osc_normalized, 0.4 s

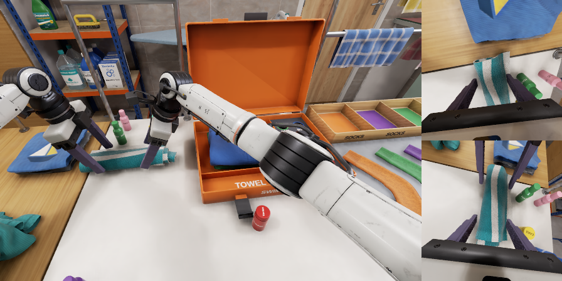R 592 154 837, 8 46 -88, 99 3 10, 86. L 586 284 836, 8 -21 -97, 100 2 7, 86. Base. Head -5 42. Camera 153 -7 1268, 74 -7 -67, -9 -100 0

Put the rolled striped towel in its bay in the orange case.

[0.001, 0.007, -0.021, 0.011, 0.011, -0.001, -0.38, 0.000, -0.006, -0.018, 0.000, 0.000, 0.000, -0.39, 0.000, 0.000, 0.000, 0.000, 0.000]
